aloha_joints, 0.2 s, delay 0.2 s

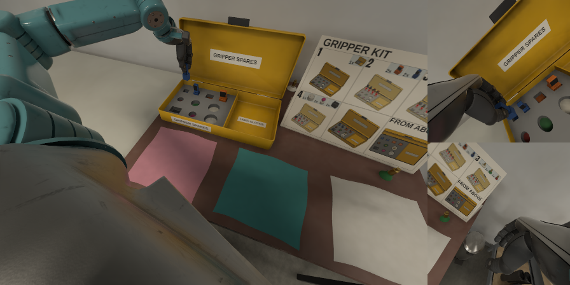R joints 105 62 -89 83 -97 60 -165, 619 -391 182, 0 0 -100, 99 13 0, 40, tips 15 19 124, 21 74 125, 4 74 125. L joints 122 89 -108 107 65 -67 48, 490 511 156, 0 -1 -100, -90 -43 0, 10, tips 14 -33 124, 22 -57 126, 4 -59 125. Torso joints 253. Base. Head 43 54. Camera 144 50 477, 43 40 -81, 68 -73 0
[2.129, 1.548, -1.893, 1.869, 1.135, -1.170, 0.844, 0.10, 0.014, -0.033, 0.124, 0.022, -0.057, 0.126, 0.004, -0.059, 0.125, 1.838, 1.079, -1.550, 1.444, -1.701, 1.053, -2.873, 0.42, 0.015, 0.019, 0.124, 0.021, 0.074, 0.125, 0.004, 0.074, 0.125, 0.253, 0.000, 0.000, 0.000, 0.750, 0.949]

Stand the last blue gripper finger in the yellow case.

[2.024, 1.531, -1.935, 1.714, 1.159, -0.962, 0.726, 0.00, 0.017, -0.049, 0.119, 0.020, -0.045, 0.122, 0.004, -0.055, 0.123, 1.838, 1.079, -1.550, 1.445, -1.701, 1.054, -2.872, 0.42, 0.015, 0.019, 0.124, 0.021, 0.075, 0.125, 0.004, 0.074, 0.125, 0.253, 0.000, 0.000, 0.000, 0.749, 0.949]
